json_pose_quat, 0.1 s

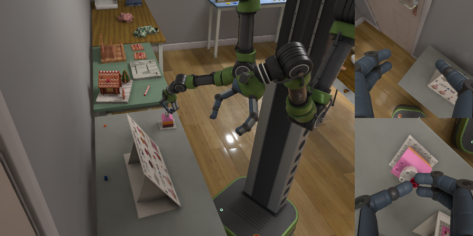R 222 -545 846, 1 -7 -100, -21 98 -7, 3, tips 0 -10 129, 12 9 130, -12 10 131. L 619 148 1354, 71 0 -71, 6 -100 6, 71, tips 0 44 145, 12 -44 146, -12 -44 146. Base. Camera 1168 528 1843, -56 -59 -59, -73 69 0
{"right": {"position": [0.222, -0.545, 0.846], "rotation": [0.004, -0.104, 0.994, -0.036], "gripper": 0.003, "thumb": [0.000, -0.010, 0.129], "index": [0.012, 0.009, 0.130], "middle": [-0.012, 0.010, 0.131]}, "left": {"position": [0.619, 0.148, 1.354], "rotation": [0.018, 0.923, 0.042, 0.382], "gripper": 0.071, "thumb": [0.000, 0.044, 0.145], "index": [0.012, -0.044, 0.146], "middle": [-0.012, -0.044, 0.146]}, "base": [0.000, 0.000, 0.000]}

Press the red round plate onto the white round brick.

{"right": {"position": [0.222, -0.545, 0.841], "rotation": [0.016, -0.104, 0.994, -0.036], "gripper": 0.000, "thumb": [0.000, -0.009, 0.128], "index": [0.012, 0.008, 0.130], "middle": [-0.012, 0.008, 0.130]}, "left": {"position": [0.619, 0.148, 1.353], "middle": [-0.012, -0.043, 0.146]}}
